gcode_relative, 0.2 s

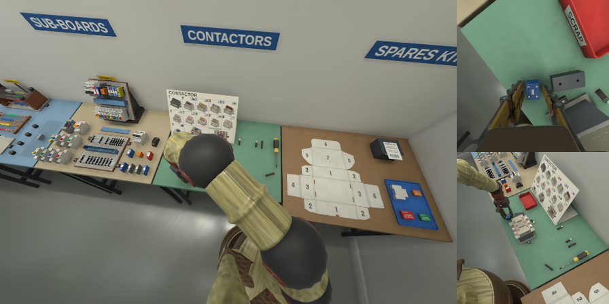R 228 576 37, 0 0 -100, 98 -21 0, 43. Camera 32 228 933, 43 20 -88, 43 -90 0

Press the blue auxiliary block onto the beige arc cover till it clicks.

G91 G1 X0.0 Y0.0 Z0.0 A-0.1 B0.3 C-0.3 S21.5
